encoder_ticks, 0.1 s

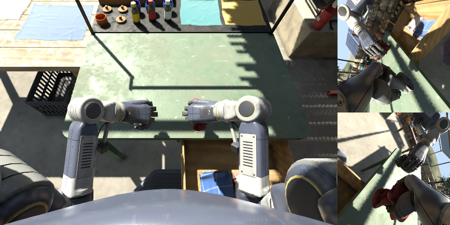R joints 0 -8 1 122 38 -91 -91, 351 -99 908, 39 0 -92, -1 100 0, 26, tips 16 21 124, 21 63 125, 4 62 125, -12 58 121, -28 59 110. L joints -29 -10 26 122 39 -87 -86, 350 96 907, 39 0 -92, -1 100 0, 31, tips 15 -24 125, 21 -69 125, 4 -70 125, -13 -70 122, -27 -72 109. Torso joints 640. Base. Head 0 64. Camera 94 1 1480, 44 0 -90, 0 -100 0
2045,1952,2060,3436,2476,1015,1017,26,16,21,124,21,63,125,4,62,125,-12,58,121,-28,59,110,1718,1934,2339,3439,2493,1059,1075,31,15,-24,125,21,-69,125,4,-70,125,-13,-70,122,-27,-72,109,640,0,0,2048,2048,2777

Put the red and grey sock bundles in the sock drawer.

2045,1950,2061,3437,2476,1015,1016,23,15,23,124,21,62,125,4,61,125,-12,57,121,-28,60,109,1717,1932,2338,3440,2493,1060,1076,29,15,-24,125,21,-70,125,4,-70,125,-13,-70,122,-28,-72,109,640,-3,-5,2048,2048,2776
